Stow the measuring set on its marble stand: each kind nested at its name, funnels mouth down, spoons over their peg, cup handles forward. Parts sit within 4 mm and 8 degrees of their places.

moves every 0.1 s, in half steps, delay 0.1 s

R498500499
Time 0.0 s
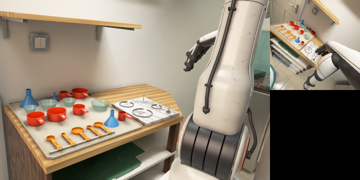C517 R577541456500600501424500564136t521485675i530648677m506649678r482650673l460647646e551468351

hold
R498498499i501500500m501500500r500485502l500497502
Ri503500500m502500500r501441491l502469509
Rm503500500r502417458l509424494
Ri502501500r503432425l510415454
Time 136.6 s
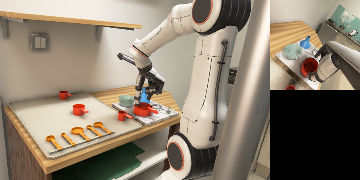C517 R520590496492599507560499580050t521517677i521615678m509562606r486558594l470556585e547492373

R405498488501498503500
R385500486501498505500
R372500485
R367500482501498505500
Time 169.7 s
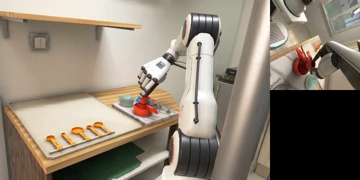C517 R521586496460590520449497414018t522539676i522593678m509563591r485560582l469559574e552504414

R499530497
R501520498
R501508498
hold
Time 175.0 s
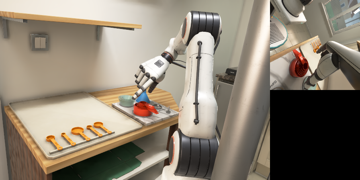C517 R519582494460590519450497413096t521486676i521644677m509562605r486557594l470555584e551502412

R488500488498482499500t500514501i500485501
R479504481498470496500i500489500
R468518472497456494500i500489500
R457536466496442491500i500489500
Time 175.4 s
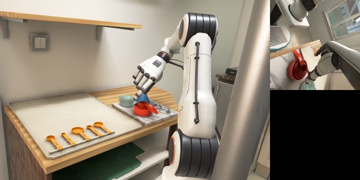C517 R515584490459591510470497405071t521502679i521624678m509562605r486557594l470555584e548504415

R452558463494436490500t500502498i500489500
R450572459495434488500t500508499i500488492
R451568457495434488500t500511500i501488486
R449550456498434487500t500512500i502489480
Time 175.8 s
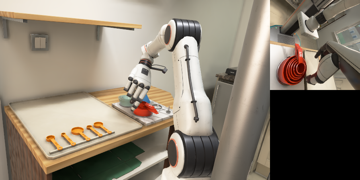C517 R506596482465593492511495401058t521506676i521609673m509562605r486557594l470555584e540508421

R449530456502434489500t500512500i502490487
R449512456502434489500t500511496i502490494
R450500455504434489500t500510490i501490499
R450498455504436489500t501511482i501489500
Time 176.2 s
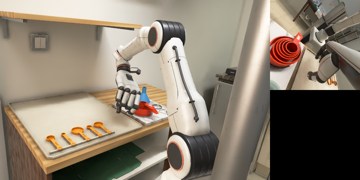C517 R495602471482596478562494422033t522524672i524594657m509562605r486557594l470555584e525510419

R449498452505434491500t502510482i501494499
R451498453507434492500t502510489i501495500
R452496451507436492500t501509496
R452498451509436493500t501508499i500498500
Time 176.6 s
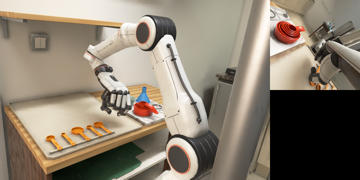C517 R486602462497598478589492455018t524536655i525587657m509562605r486557594l470555584e518508411

R450498450510436494500
R452498451509438496500t501504500
R455498450510436499500t500503500
R457498451510436499500t500504500
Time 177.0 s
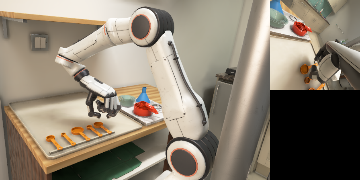C517 R476602452510599487599490501010t525543655i525586657m509562605r486557594l470555584e513504398

R456496449511436502500t500505500
R455498450510436503500t500501499i500497499m500500499r500500499l501500499
R459498451510438503500t500501500i500499500m500500501r501500500l501500500
R462500454509442505500t500500499i500498499m500500501r501500500
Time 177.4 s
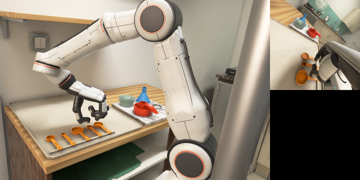C517 R466602442513599501587488548006t525546654i525585657m509562604r486557593l470555584e517499385

R471508462506452506500t500502500i500501500r500500501l500500501
R478514471504464505500t500501500
R489512484502478504500
R495510492501490503500
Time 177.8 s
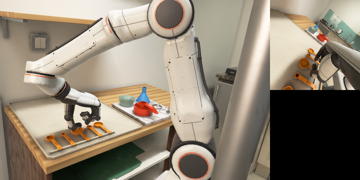C517 R460604435509599509567487573005t525548654i525586657m509562605r486557594l470555585e523496377

hold
R502500501499500502500
hold
hold
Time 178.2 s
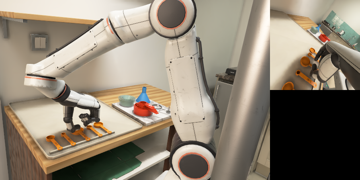C517 R459605434508599510565487575005t525548654i525586657m509562605r486557594l470555585e523496377

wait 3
R503500502
R505500503
hold
hold
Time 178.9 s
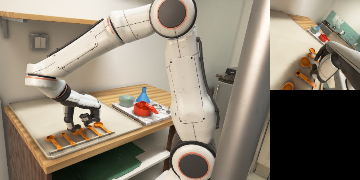C517 R459605435508599509565488575005t525548654i525586657m509562605r486557594l470555585e524496377

hold
R500500500
R500506500
R499516502
R499522502
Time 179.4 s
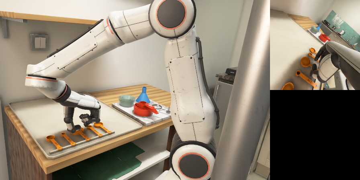C517 R459607435508599509565488575005t525548654i525586657m509562605r486557594l470555585e523496377

R500526500
R500526500
R500518500
R502508501
